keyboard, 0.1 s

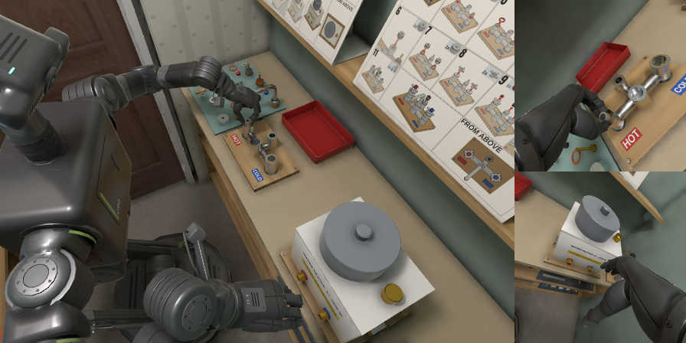R -5 598 113, 0 100 0, 99 0 17, 96, tips 15 -12 123, 21 106 124, 4 106 125, -13 107 122, -28 104 102. L -47 740 727, 0 100 0, -98 0 -19, 13, tips 15 -32 124, 24 -60 125, 6 -58 125, -10 -43 56, -22 -42 51. Base. Camera 834, -2 82 57, 100 2 0

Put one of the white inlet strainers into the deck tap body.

L> d1 s1 x12 thumb -1 2 0
